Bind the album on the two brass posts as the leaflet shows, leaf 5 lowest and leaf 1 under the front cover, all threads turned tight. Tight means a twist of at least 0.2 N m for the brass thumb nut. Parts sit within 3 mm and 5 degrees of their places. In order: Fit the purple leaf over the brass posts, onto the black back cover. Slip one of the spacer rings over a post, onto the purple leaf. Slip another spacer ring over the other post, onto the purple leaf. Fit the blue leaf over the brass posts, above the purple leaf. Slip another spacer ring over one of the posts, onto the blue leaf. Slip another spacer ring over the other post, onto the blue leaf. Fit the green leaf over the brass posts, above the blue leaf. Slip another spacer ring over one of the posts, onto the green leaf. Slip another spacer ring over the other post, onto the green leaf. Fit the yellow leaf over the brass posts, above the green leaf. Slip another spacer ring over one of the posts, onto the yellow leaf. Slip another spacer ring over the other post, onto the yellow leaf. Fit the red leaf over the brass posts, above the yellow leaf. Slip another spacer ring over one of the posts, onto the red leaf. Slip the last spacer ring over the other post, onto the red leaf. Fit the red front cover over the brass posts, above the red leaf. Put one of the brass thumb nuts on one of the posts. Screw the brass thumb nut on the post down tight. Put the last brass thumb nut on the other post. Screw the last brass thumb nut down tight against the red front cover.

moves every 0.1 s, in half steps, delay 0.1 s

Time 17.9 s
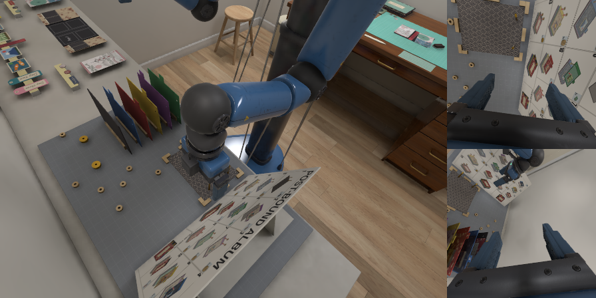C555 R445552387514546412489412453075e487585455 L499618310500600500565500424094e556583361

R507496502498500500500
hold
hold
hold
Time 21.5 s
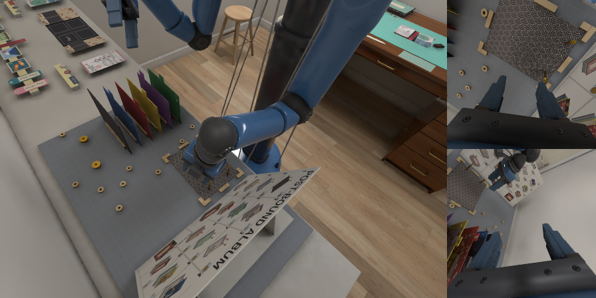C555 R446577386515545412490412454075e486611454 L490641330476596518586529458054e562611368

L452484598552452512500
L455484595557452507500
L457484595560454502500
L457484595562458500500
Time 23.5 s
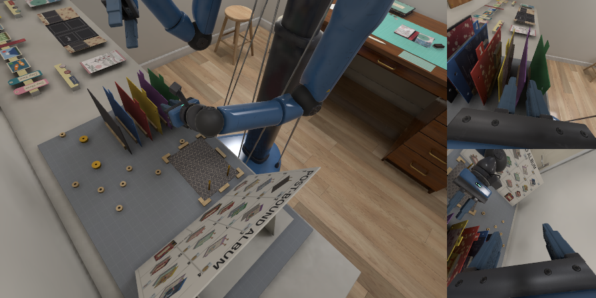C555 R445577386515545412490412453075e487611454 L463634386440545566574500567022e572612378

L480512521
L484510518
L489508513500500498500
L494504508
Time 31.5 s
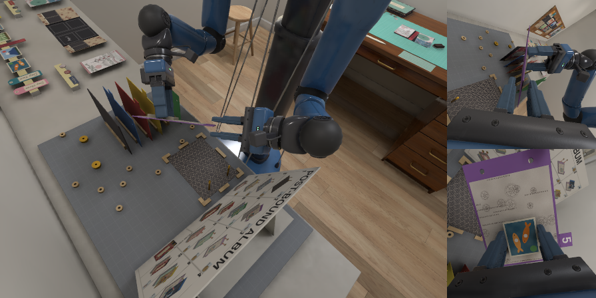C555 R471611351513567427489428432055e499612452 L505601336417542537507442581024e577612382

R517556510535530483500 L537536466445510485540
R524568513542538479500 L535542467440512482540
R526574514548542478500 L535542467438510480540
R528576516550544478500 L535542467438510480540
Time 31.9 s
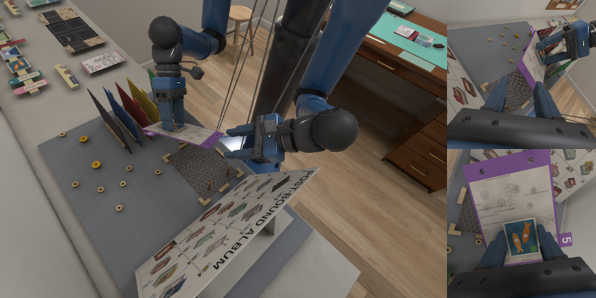C555 R476623353508583445463451421055e500612451 L512609329425562522509477597054e577612382

R531574517550544476500 L533540465438510482533
R528568516546540479500 L529536466442510483500
R524558515539534482500 L526530471451510485500
R517538510528524487500 L520520481467506490500
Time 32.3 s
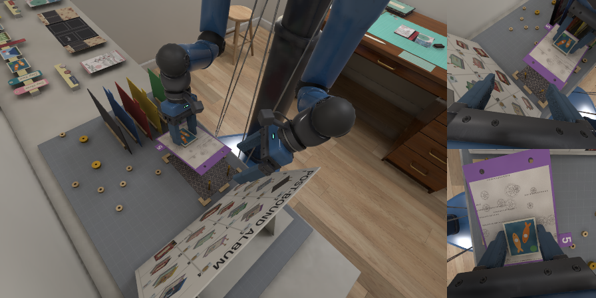C555 R482639356510597476433489427055e498611443 L519617322434575495516520597094e579612390

R510520506515514492500 L512510489480502495500
R505508503505506497500
L500500500498500499500
hold
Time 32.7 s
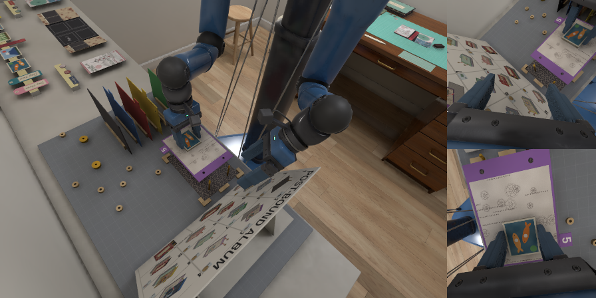C555 R484644357513598485426500433055e498610440 L521620319437577487519532593094e581611394

hold
R503498495
R506498492 L500500500
R513500485
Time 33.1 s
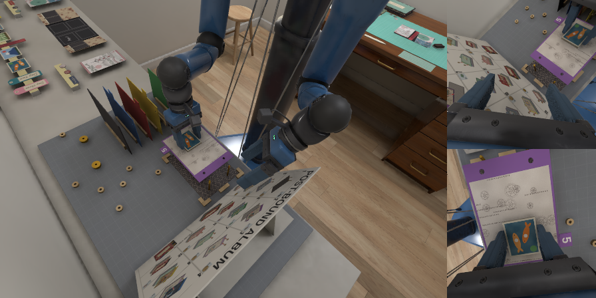C555 R484643357513598485426499433055e498610439 L521620319437577486519532593094e581611394

R518500479
R518502481
R513504485
R508508490
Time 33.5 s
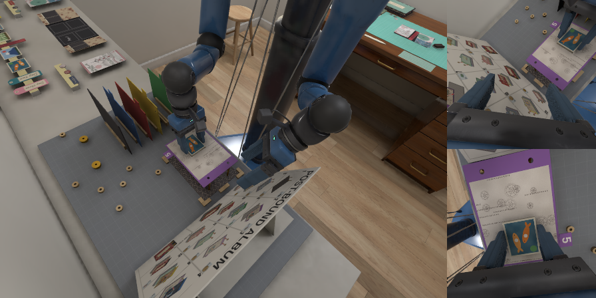C555 R488644352513598485426499433055e498609436 L521620319437577487519532593094e581611394

R503512497
R500514502
R500516500
R500516500
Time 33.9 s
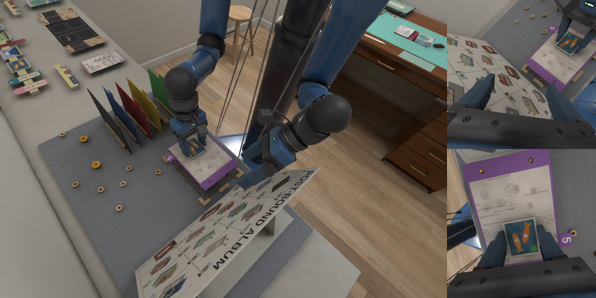C555 R488647352513598485426499433055e498609436 L521620319437577487519532593094e581611394

R500512500
R500508500
R500504500
hold
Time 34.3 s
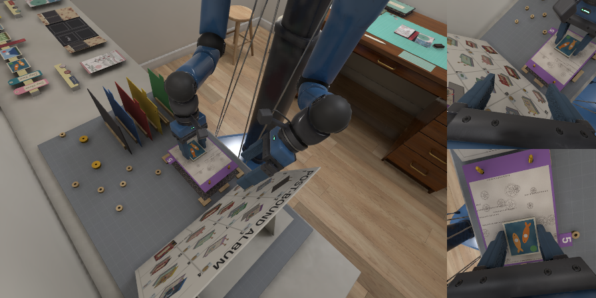C555 R488650352513598485426499433055e499609437 L521620319437577487519532593094e581611394

R500500500
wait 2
R500502502
R500506502
R499516502
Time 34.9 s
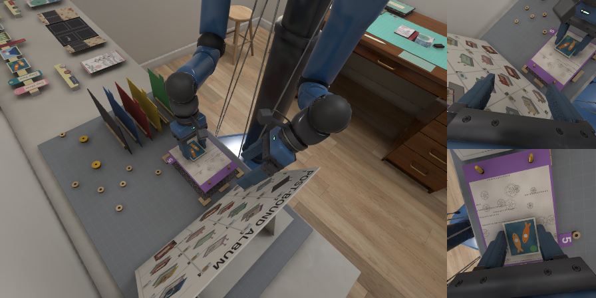C555 R489650352513598485426499433055e499609437 L521620319437577487519532593094e581611394

R498526500
R500534500
R500538502
R500532502
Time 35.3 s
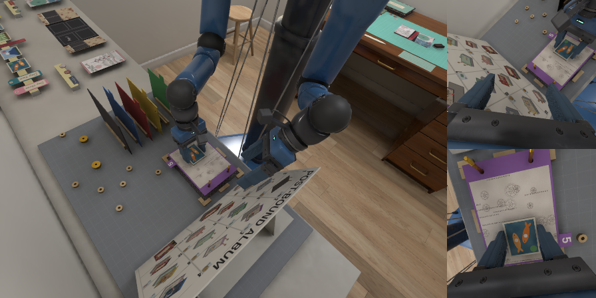C555 R488657352513598485426500433055e499610438 L521620319437577487519532593094e581611394

R500524500
R500514500
R500506500500500500515
hold
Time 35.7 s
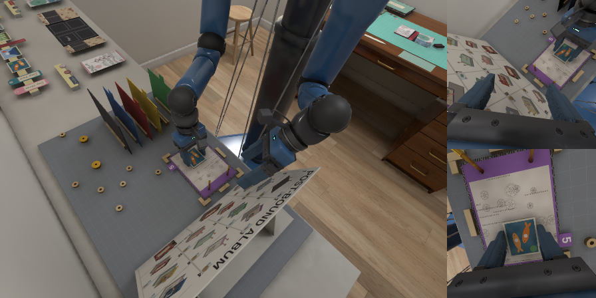C555 R488661352513598485426499433055e499610439 L521620319437577487519532593094e581611394

hold
R500498500500500500500
hold
hold
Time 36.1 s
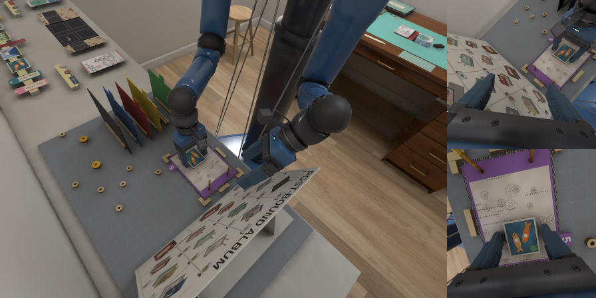C555 R488661352514598485426500433070e499610439 L521620319437577487519532593094e581611394

R500500500
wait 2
R500492500
R500484498500502500500
R492474494498508500500
R481468488496516499464
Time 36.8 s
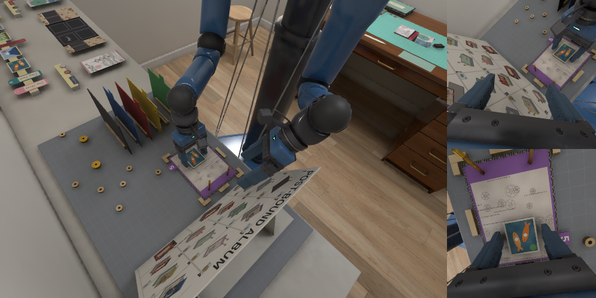C555 R488659352513598484425500434070e499610438 L521620319437577487519532593094e581611394

R459472475493532498500
R440482463491548496500
R426490456488558495500
R419496454486562495500
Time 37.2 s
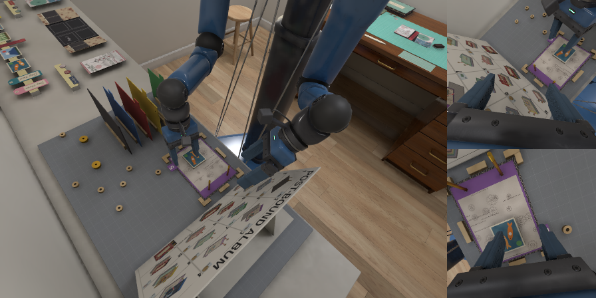C555 R480654347511597477412498453055e497609436 L521620319437577486519532593094e581611394

R424498459487558497500
R436496464487552497500
R455498476491536498500
R474498486496520499500
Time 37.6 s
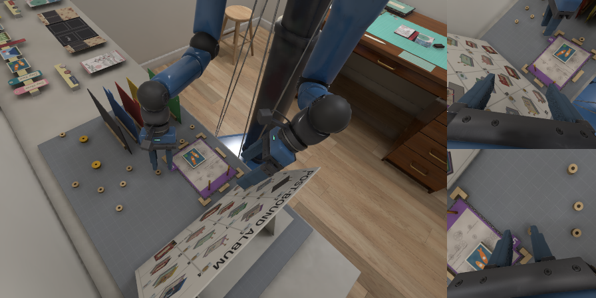C555 R462653337500593464400500499034e492607431 L521620319437577487519532593094e581611394

hold
R498500499
hold
hold
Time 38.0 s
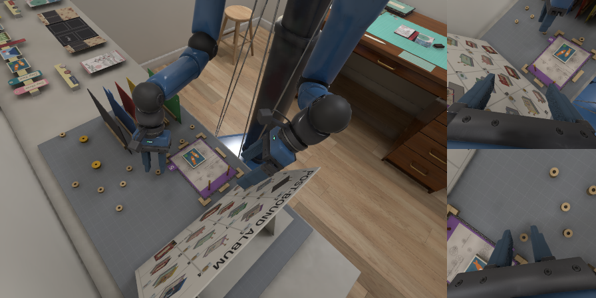C555 R459653336498593463400500504034e491607431 L521620319437577487519532593094e581611394

R502504501
R502512501
R500524502
R499532502498502500500
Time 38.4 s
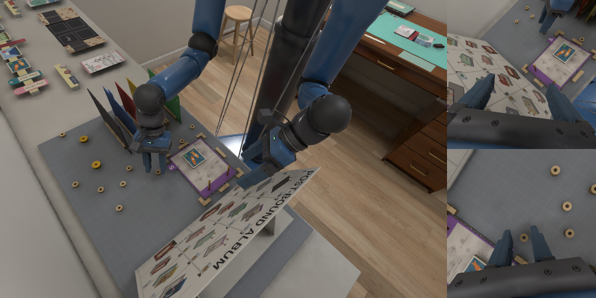C555 R460655336498593463400500504034e492607431 L521620319437577487519532593094e581611394

R499532504
R501526504
R500516502
R500506500
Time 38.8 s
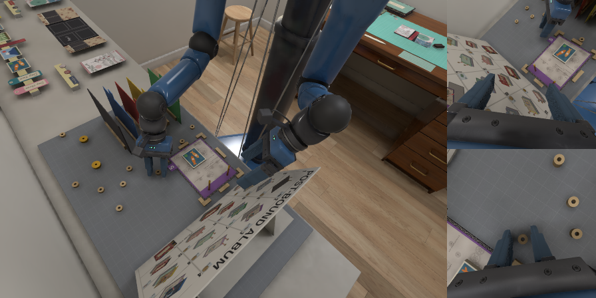C555 R460662336498593462400500505034e492607432 L521620319437577487519532593094e581611394

hold
R500500500
R500500500500500500474
hold
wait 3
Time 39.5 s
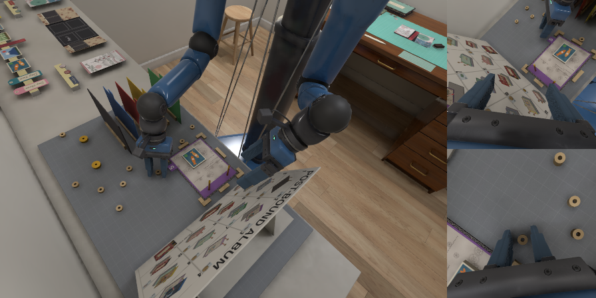C555 R459662336498593462400500505034e492607432 L521620319437577487519532593094e581611394

hold
hold
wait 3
R500494500
R500486500
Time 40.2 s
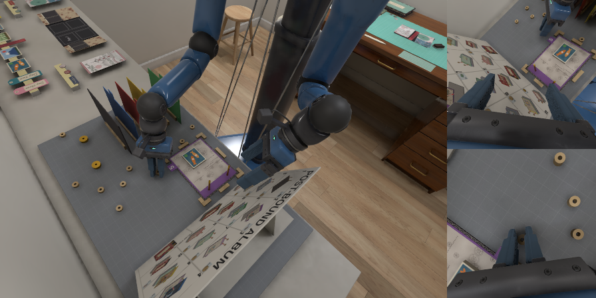C555 R459662336498593462400500505017e492607432 L521620319437577487519532593094e581611394

R504472499500498500500
R511460495502494500500
R531458491502488500500
R554462487500480500500
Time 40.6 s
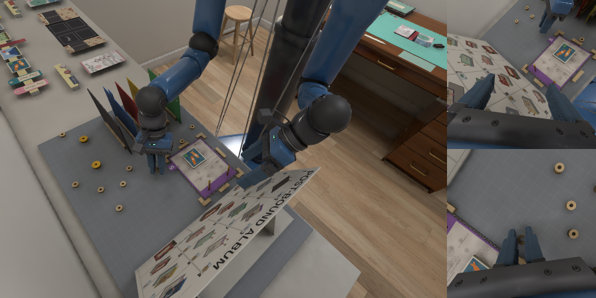C555 R461655336499593463400500502017e492607431 L521620319437577487519532593094e581611394

R578468483500472500500
R592474480500466500500
R597476477500464500500
R597478477500464498500
